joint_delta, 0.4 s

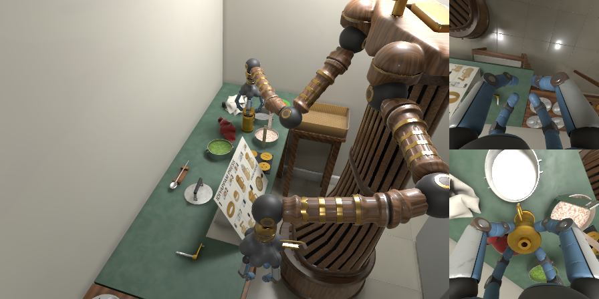R joints -44 46 93 115 -47 -105 -150, 530 -411 150, 1 0 -100, 12 99 0, 69, tips 0 -41 178, 42 0 178, 0 47 179, -46 0 178. L joints 95 89 -98 97 88 -82 -48, 498 720 304, 0 0 -100, -64 77 0, 40, tips 0 30 179, 29 0 179, 0 -30 179, -29 0 179. Torso joints 507. Base. Camera 576 1267 1246, 5 -76 -65, -100 -7 1

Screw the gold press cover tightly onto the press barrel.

R498497503493502505507485t500519492i473500488m500471488r529500488 L500500500500500500500499i500500500m500500500r500500500 B500500500
